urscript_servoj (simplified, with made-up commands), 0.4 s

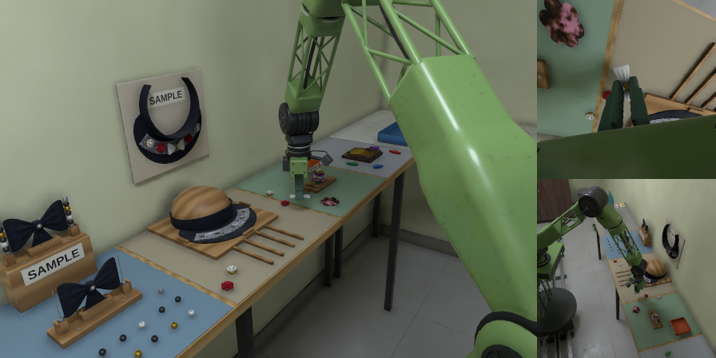R joints 16 44 106 0 30 112, 814 -209 46, 0 0 -100, -80 60 0, 11. Torso joints 616. Base. Camera -49 427 558, 78 -49 -38, -54 -84 -4
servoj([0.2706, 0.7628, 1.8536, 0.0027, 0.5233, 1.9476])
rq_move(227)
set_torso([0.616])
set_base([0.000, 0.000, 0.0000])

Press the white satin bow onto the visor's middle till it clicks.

servoj([0.2014, 0.7417, 1.8850, 0.0017, 0.5127, 1.7336])
rq_move(255)
set_base([0.000, 0.000, -0.0002])
